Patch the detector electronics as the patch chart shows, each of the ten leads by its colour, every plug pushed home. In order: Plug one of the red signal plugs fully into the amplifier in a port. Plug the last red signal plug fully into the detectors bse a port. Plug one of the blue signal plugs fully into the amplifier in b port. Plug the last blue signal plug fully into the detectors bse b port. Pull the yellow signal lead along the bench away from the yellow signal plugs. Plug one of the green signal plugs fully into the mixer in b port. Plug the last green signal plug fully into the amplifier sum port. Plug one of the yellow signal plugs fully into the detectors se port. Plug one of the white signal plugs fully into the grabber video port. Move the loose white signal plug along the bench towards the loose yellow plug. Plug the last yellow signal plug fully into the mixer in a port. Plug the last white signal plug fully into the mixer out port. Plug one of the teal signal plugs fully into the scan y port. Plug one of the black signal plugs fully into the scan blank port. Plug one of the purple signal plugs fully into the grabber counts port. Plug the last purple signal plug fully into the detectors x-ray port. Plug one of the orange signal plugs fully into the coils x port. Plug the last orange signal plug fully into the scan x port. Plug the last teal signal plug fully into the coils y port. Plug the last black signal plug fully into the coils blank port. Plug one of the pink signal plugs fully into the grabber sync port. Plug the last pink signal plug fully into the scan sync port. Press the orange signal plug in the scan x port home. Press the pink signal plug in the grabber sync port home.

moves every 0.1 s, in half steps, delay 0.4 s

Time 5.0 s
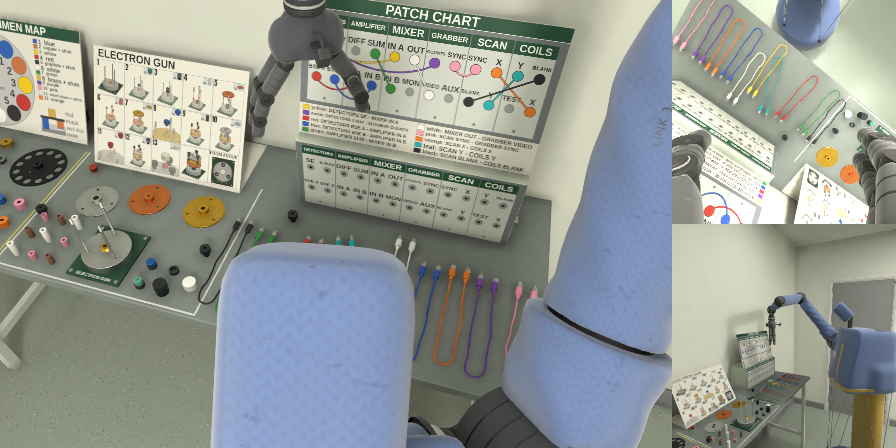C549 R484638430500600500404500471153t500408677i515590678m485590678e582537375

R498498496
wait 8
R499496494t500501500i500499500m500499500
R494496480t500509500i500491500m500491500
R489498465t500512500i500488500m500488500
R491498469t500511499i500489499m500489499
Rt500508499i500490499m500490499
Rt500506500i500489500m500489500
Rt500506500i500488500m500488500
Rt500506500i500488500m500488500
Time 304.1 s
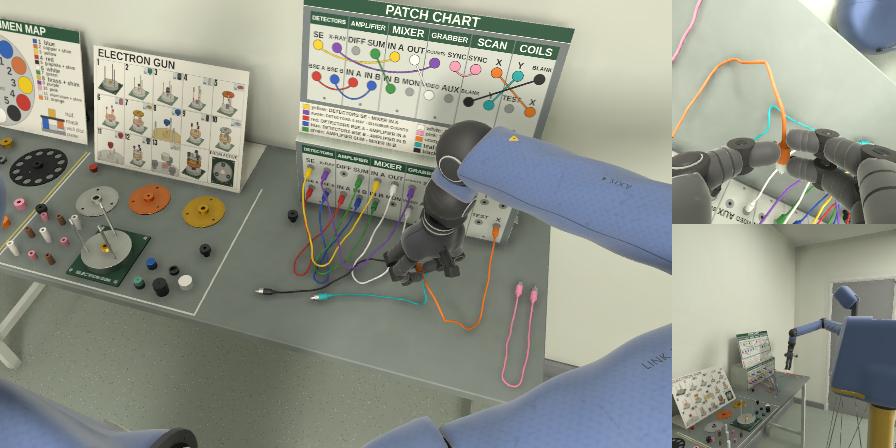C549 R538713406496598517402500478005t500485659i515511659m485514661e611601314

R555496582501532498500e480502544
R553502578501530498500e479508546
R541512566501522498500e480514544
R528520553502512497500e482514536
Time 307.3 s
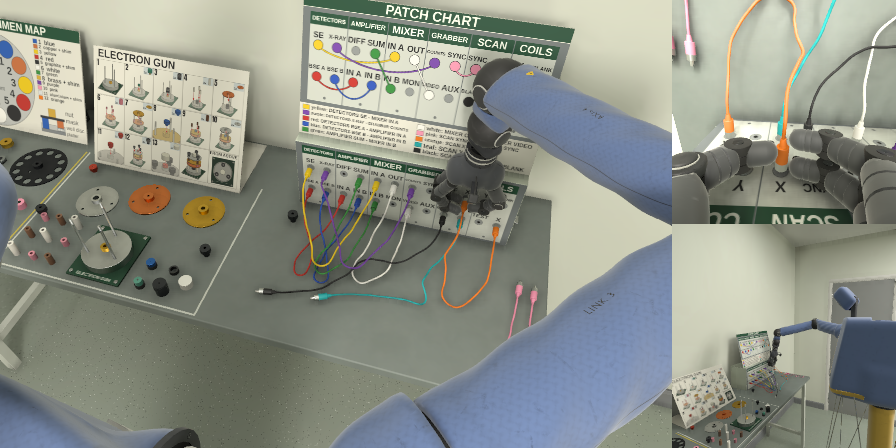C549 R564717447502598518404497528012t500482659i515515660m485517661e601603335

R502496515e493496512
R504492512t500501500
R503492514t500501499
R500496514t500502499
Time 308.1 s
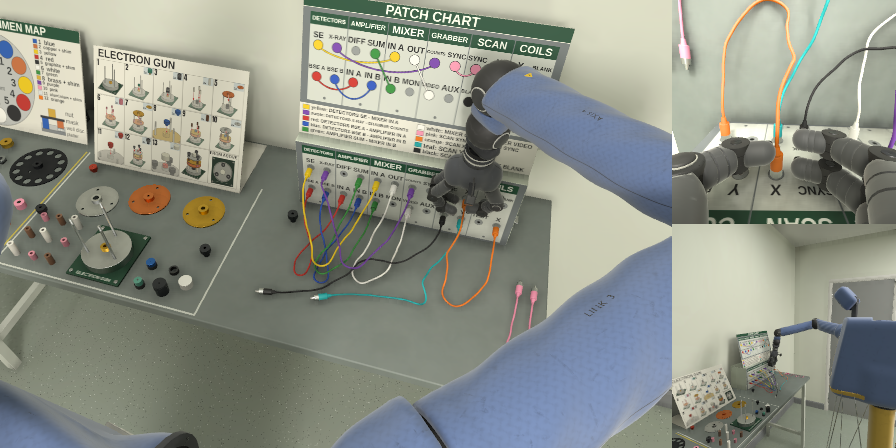C549 R563717447502598517404497529015t500480658i515517660m485518660e601603335

R498470473
R493454477500496500500
R472462478500478500500t500499500
R447482472500458500500
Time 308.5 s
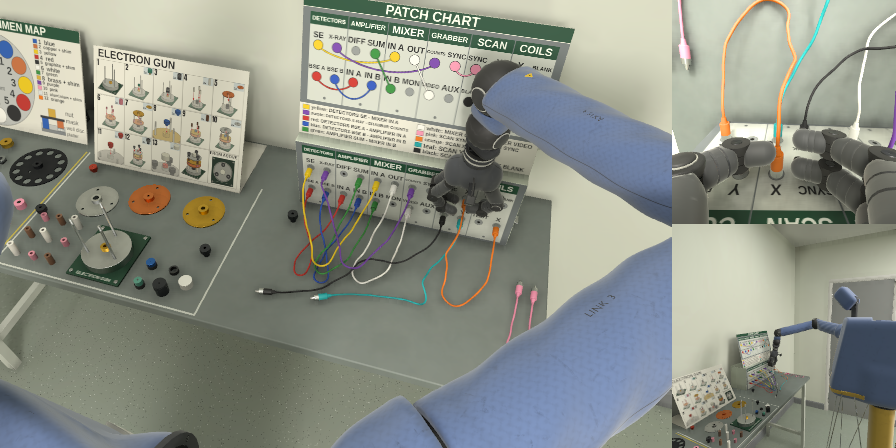C549 R563716446502598518404496529014t500481658i515517660m485518660e602603334

R428496467501446498500e500490496
R421496465501440498500e498488499
R416496464500436500500
R416496464500434500500
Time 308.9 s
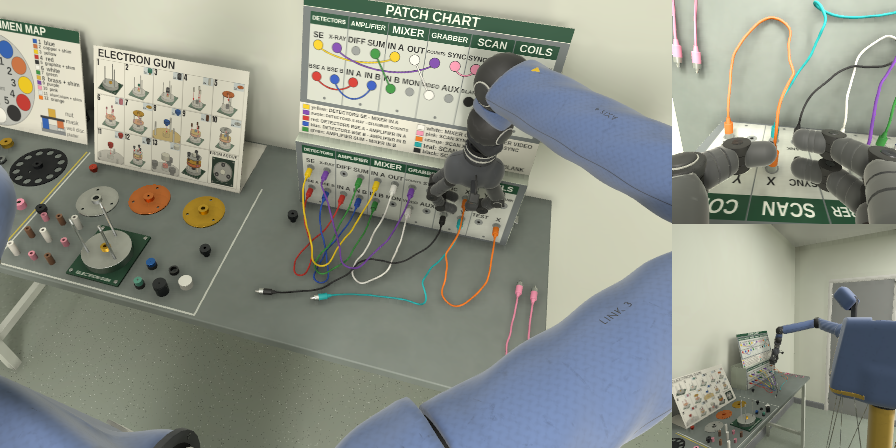C549 R560710442500598519402496519014t500481658i515517660m485518660e603600330

R418496465500432500500
R418494465500430500500e490492515
R418496465500430500500e489490517
R418496465500430500500e486490522
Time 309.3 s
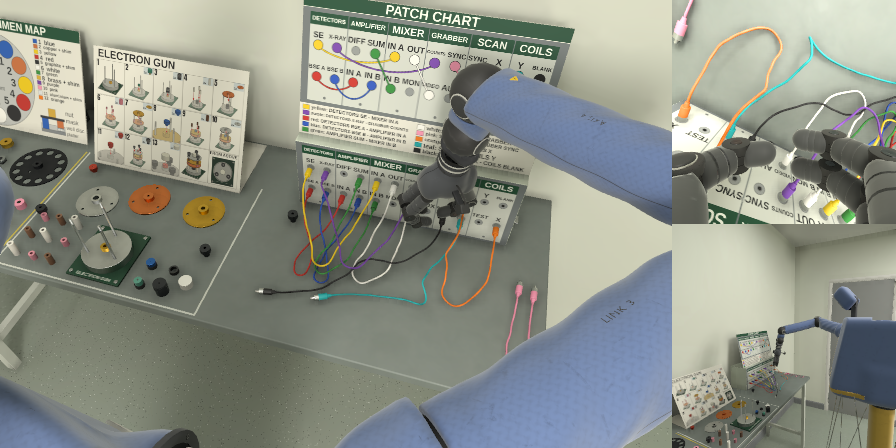C549 R541710434492598517405498469015t500481658i515517660m485518660e603598330

R416498464500428500500e479488530
R418494465500430500500
R418496465501432498500
R418496465501434498500
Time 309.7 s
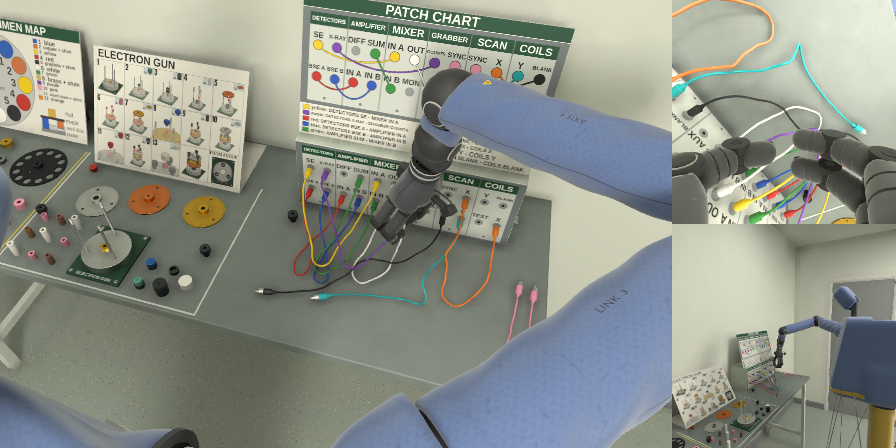C549 R526709428486598513428499431015t500481658i515517660m485518660e601596332

R418496465500436500500
R420496466500438500500e464484543
R429496470500442500500e466484540
R444496477500450500500e465486537
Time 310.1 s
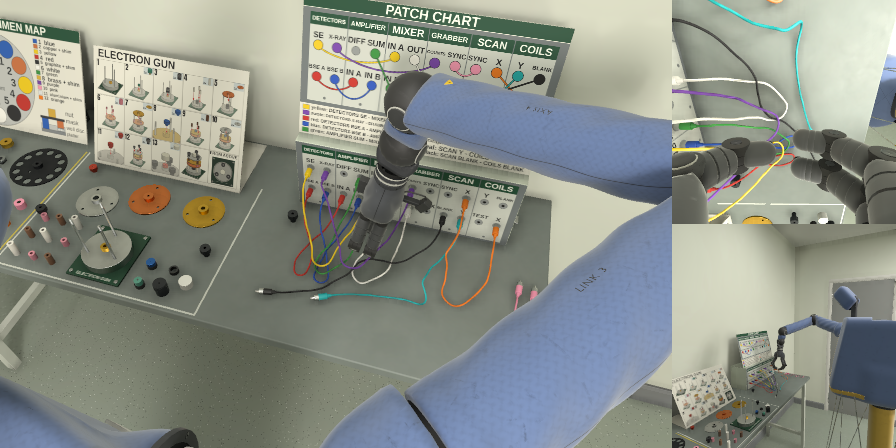C549 R507709419483598505476501403015t500481658i515517660m485518660e595592341

R467496484498470499500
hold
hold
hold
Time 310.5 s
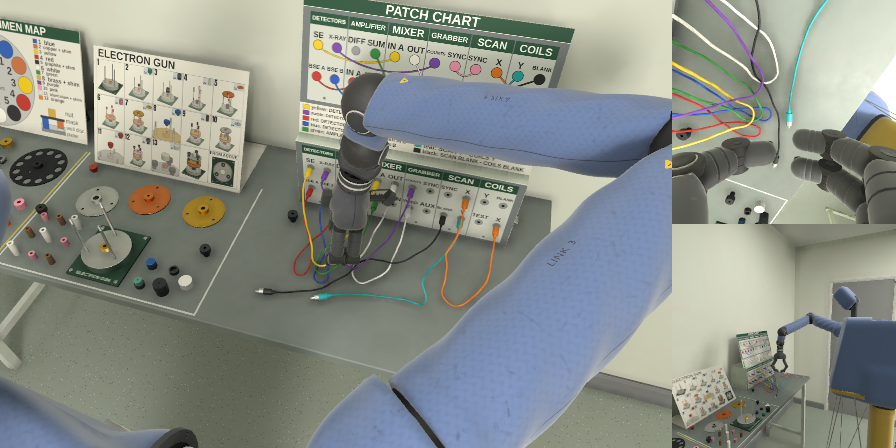C549 R493709413483598498518501402015t500481658i515517660m485518660e587588350

R494524499
R491554499500504500500
R490582496500506500500
R490596496502508501500e501566517
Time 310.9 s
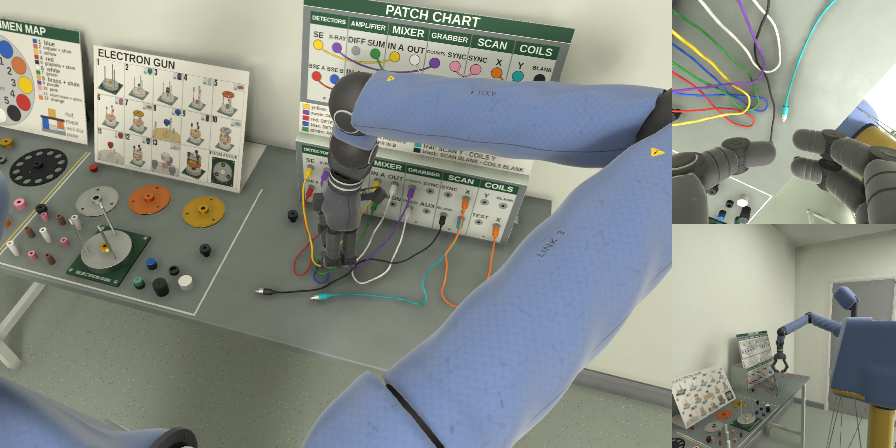C549 R492709413483599496523500403015t500481658i515517660m485518660e586587351

R490604496502506501500e497568520
R493602496500506500500e498568518
R495582497e499558513
R497562498e499546509
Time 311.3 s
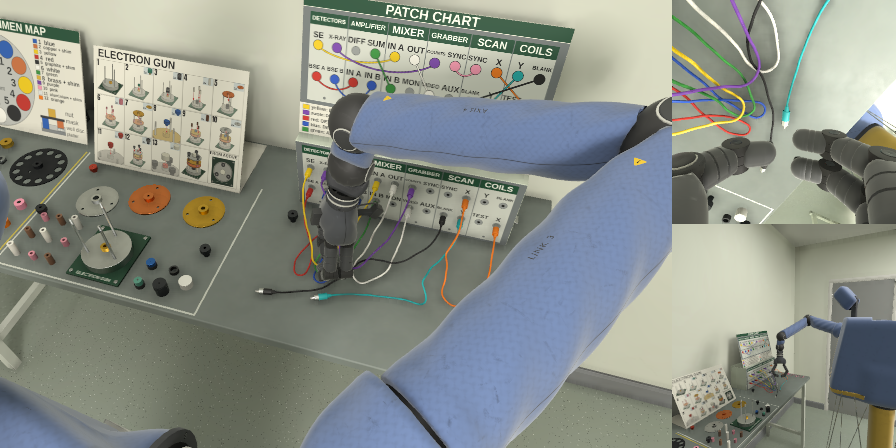C549 R490721412483598496520500402015t500481658i515517660m485518660e585594354

R497544498e499534506
R497532498e503522502
R498516499502500501500
hold
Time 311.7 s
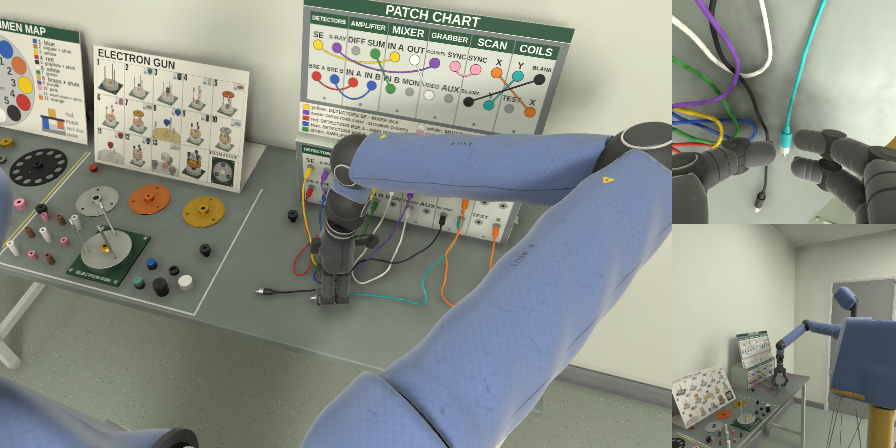C549 R490741412483598496517499401015t500481658i515517660m485518660e584607359

hold
hold
hold
Rt500505500i500495500m500495500
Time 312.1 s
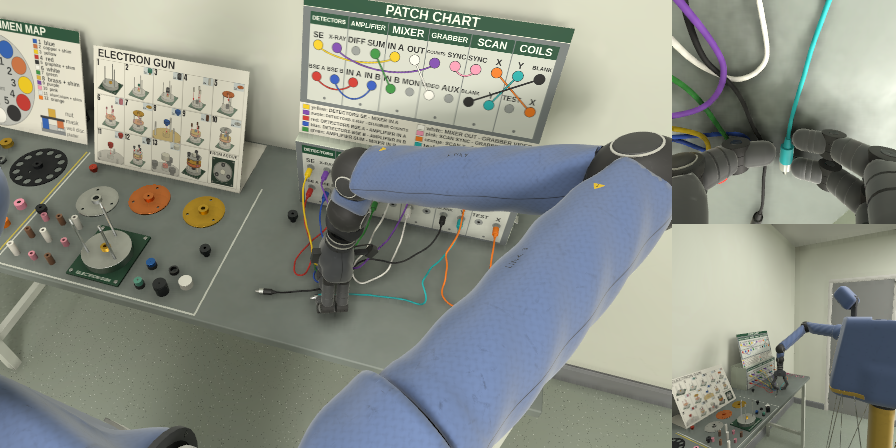C549 R490747412482598497517500401015t500481658i515517660m485518660e583611360

hold
Ri500495500m500495500
Rt500504500i500495500m500495500
Rt500499500i500495500m500499499
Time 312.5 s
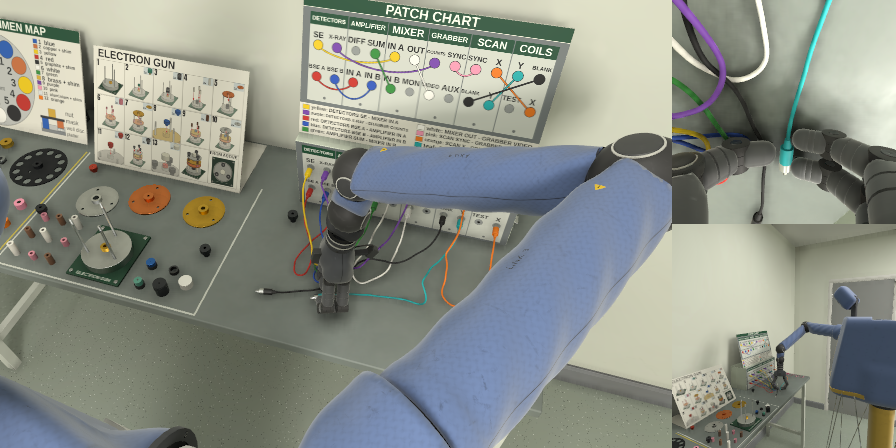C549 R490747412482598497517500401013t500482658i515517660m485517660e584611360

Ri500499500m500498499
Rt500503498i500498498m500496498
Ri500498498
Rm500496498
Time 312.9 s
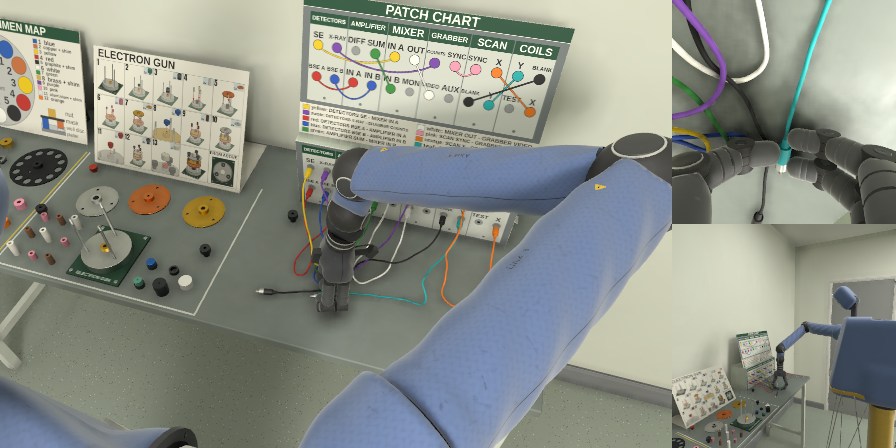C549 R490747412482598497517500401006t500485659i515512661m485514661e584611360

Rt500505498i500497499
Rm500495498
Ri500497498
hold
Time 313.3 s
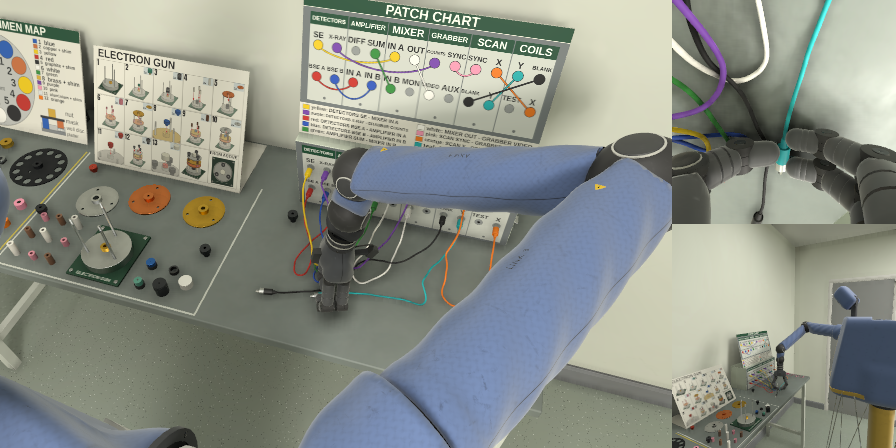C549 R490747412482598497517500401006t500484659i515511660m485513661e584611360

R497496498
R497488498
R498474499500504500500
R498458499500512500500
R497442498500524500500
R497422498499538502500
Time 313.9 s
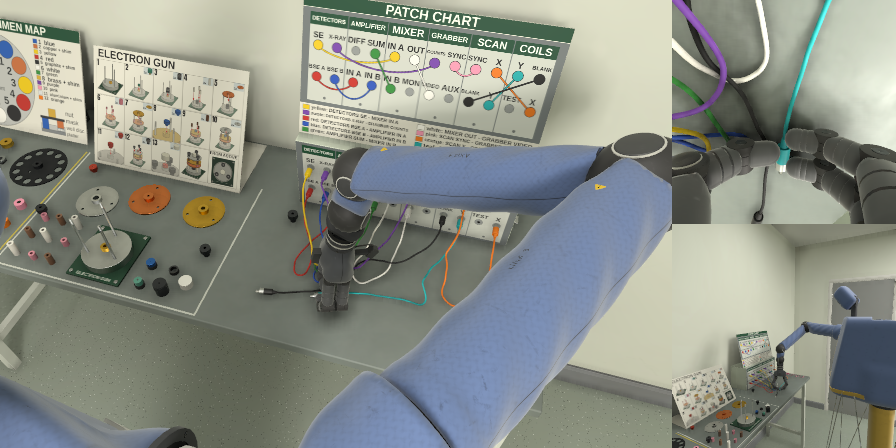C549 R490747412482598497517500401005t500484659i515510660m485513661e584611359

R503406499497550501500e524460465
R509396501497554501500e524452461
R526402507497558501500e530456452
R556418516496560502500e541470438
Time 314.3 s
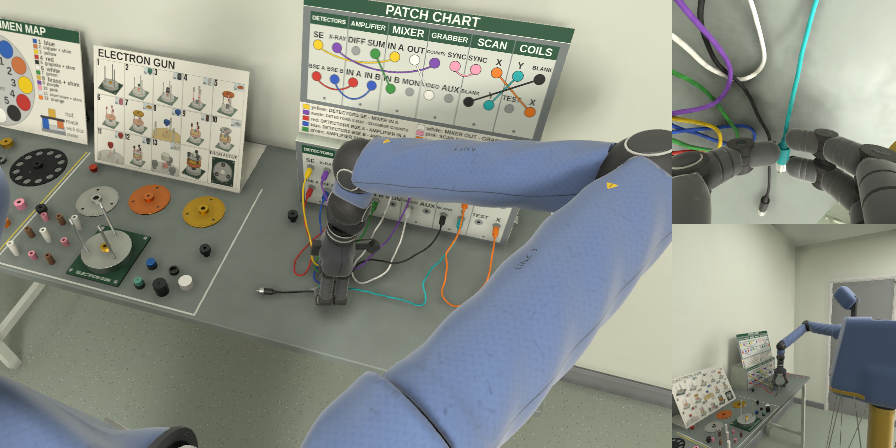C549 R490738412482598499504500400005t500484659i515510660m485513661e587606355

R582444523496562502500e543486435
R598472528496564502500e546504434
R601490530496564502500e542514439
R603496531499564502500e533516447
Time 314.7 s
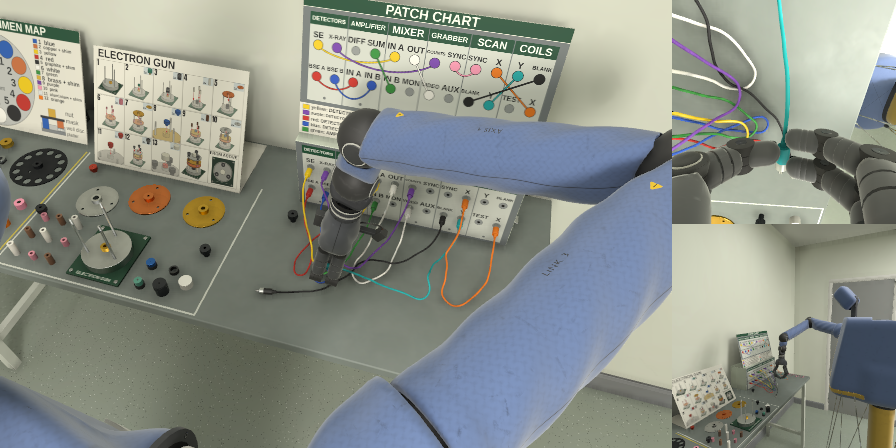C549 R493720413482598505470499405005t500484659i515510660m485513661e591598349

R601496530498564499500e529514454
R601494530497564501500e527516456
R602492533499564502500e522510462
R603494531500562500500
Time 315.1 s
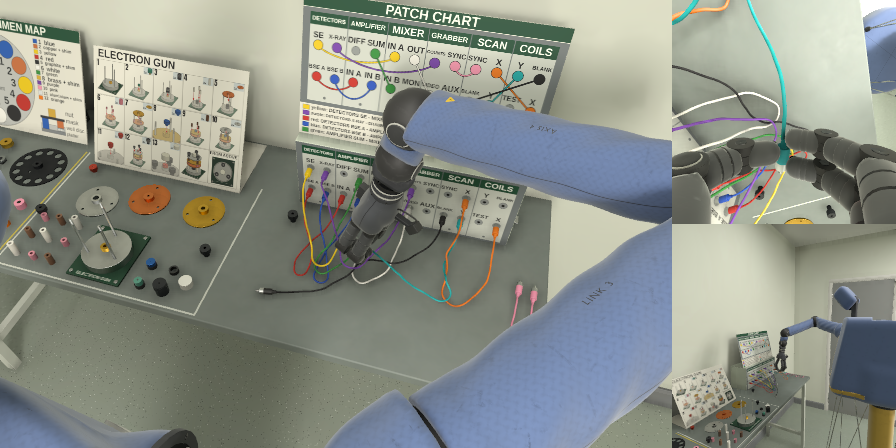C549 R515712420483598511426495432005t500484659i515510660m485513661e602598333

R603494531498560499500
R601496530497556501500
R600496532500554500500
R601498535500552500500e504508493
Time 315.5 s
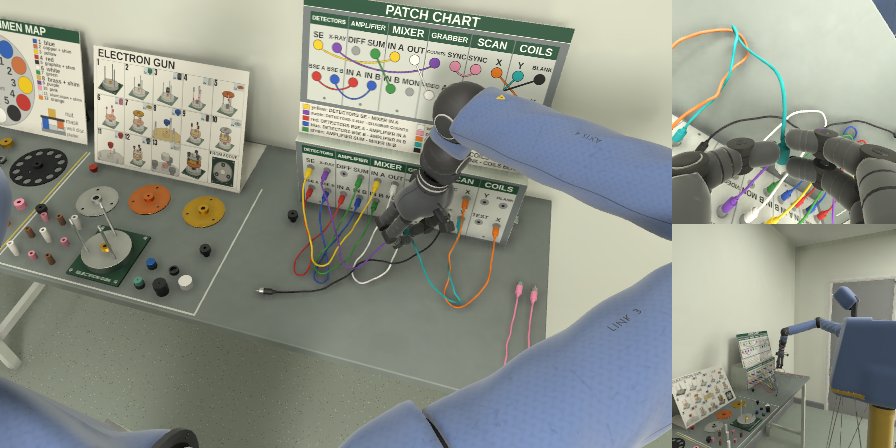C549 R534712426487598516406493468005t500484659i515510660m485513661e605600326

R591504535498540499500e499506506
R568514535499520497500e494512517
R542522531e493512519
R518524523501500498500
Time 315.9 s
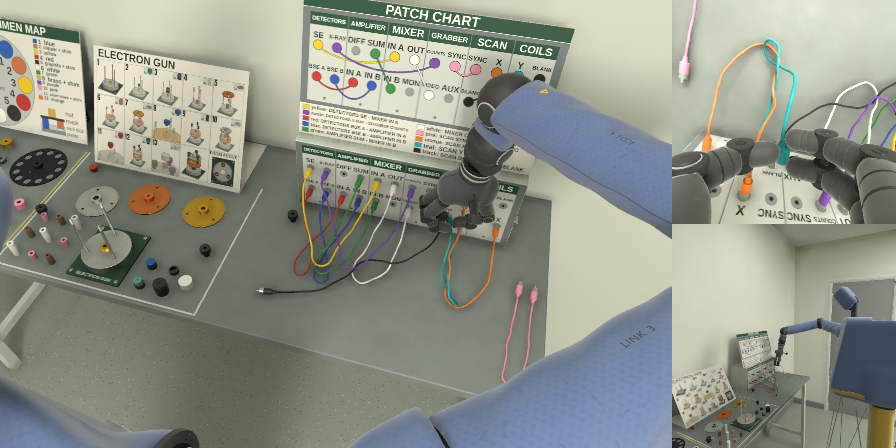C549 R560711434494598519401491514005t500484659i515510660m485513661e608602321

R506516513
R499506506
hold
hold
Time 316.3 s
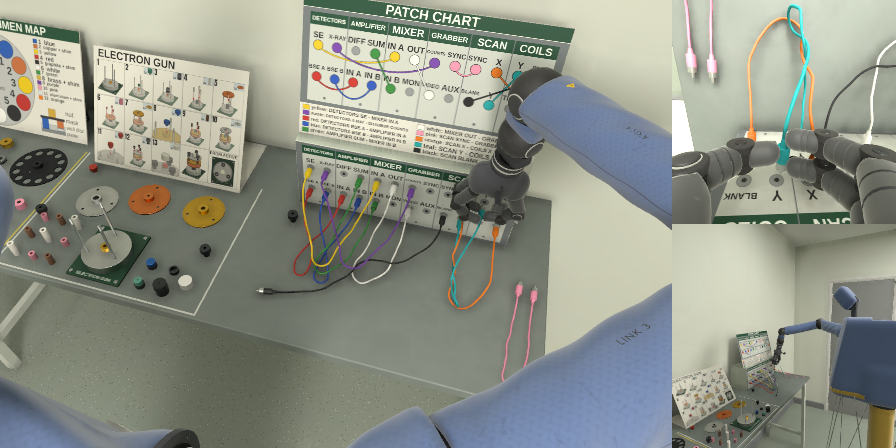C549 R573715440497598518404492527005t500484659i515510660m485513661e607603324

hold
hold
R498496503501500498500
R500494507504502498500
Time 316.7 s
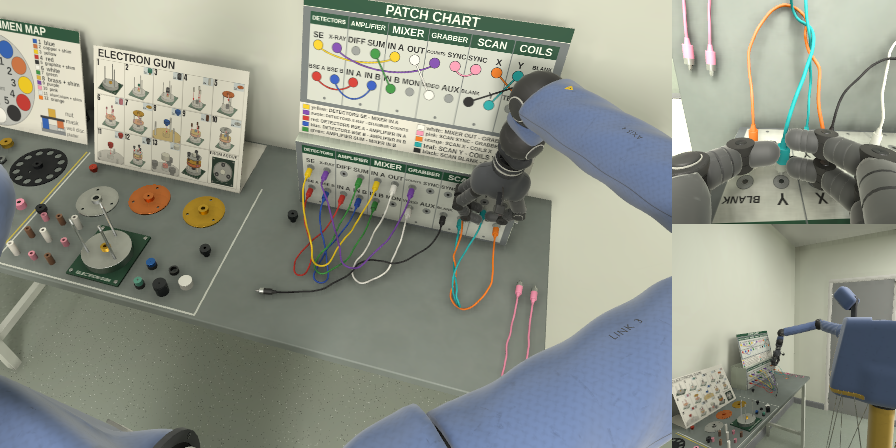C549 R574717442497598518404492527005t500484659i515510660m485513661e607604325

R499494509
R500496504
R499496506
R501496510
R500496512
